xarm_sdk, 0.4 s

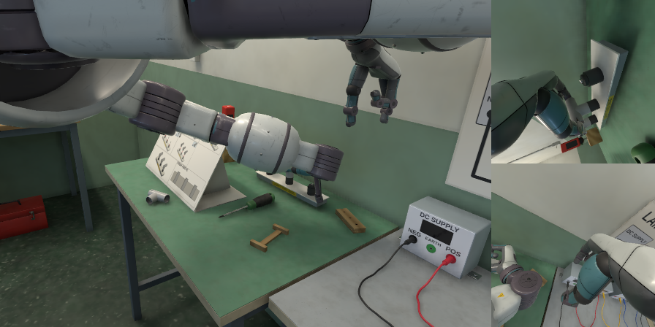R 652 -372 334, 0 0 -100, 82 -58 0, 52, tips 21 9 153, 22 107 155, 9 54 93. L 836 -129 96, 29 89 -35, -95 32 3, 32, tips 23 -22 153, 22 -93 154, 9 -56 79. Base. Camera -121 -499 496, 81 46 -37, 51 -86 4
right.set_servo_cartesian([652.2, -372.5, 334.0, -179.9, 0.2, 54.7])
right.set_gripper_position(370)
right.move_thumb(21.1, 8.6, 153.4)
right.move_index(21.7, 107.3, 154.9)
right.move_middle(8.7, 54.2, 92.6)
left.set_servo_cartesian([836.2, -129.1, 96.3, 174.8, 69.6, -113.7])
left.set_gripper_position(229)
left.move_thumb(23.1, -21.8, 153.3)
left.move_index(21.7, -92.8, 154.4)
left.move_middle(8.9, -55.8, 78.9)
base.move(0.0, 0.0, 0.0)

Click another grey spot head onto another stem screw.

right.set_servo_cartesian([650.9, -372.4, 333.9, -179.9, 0.2, 54.7])
right.set_gripper_position(373)
right.move_thumb(21.0, 8.6, 153.4)
right.move_index(21.2, 107.8, 155.0)
right.move_middle(8.7, 54.2, 92.7)
left.set_servo_cartesian([834.6, -130.2, 109.4, 174.7, 69.7, -113.7])
left.set_gripper_position(122)
left.move_thumb(19.0, -44.8, 149.3)
left.move_index(24.6, -71.6, 150.4)
left.move_middle(8.9, -55.9, 78.9)
base.move(-0.1, 0.1, 0.0)
